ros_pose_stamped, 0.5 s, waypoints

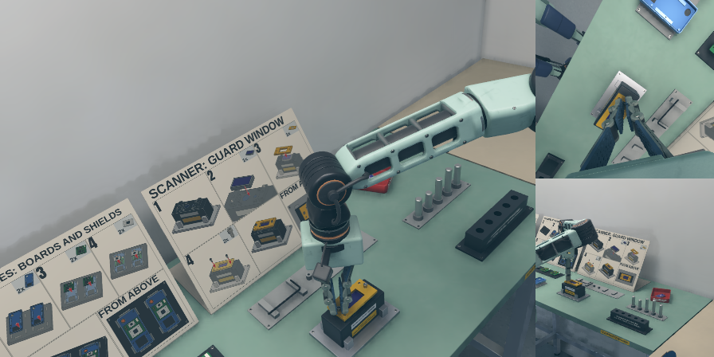R 473 112 98, 1 0 -100, 59 81 0, 7. Camera 27 461 793, 71 -41 -57, -59 -79 -16
pose: {position: {x: 0.4726, y: 0.1122, z: 0.0981}, orientation: {x: 0.310, y: 0.951, z: 0.001, w: 0.003}}
gripper: {position: 0.0069}

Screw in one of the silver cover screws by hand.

pose: {position: {x: 0.4726, y: 0.1123, z: 0.0982}, orientation: {x: 0.782, y: 0.623, z: 0.002, w: 0.005}}
gripper: {position: 0.0001}
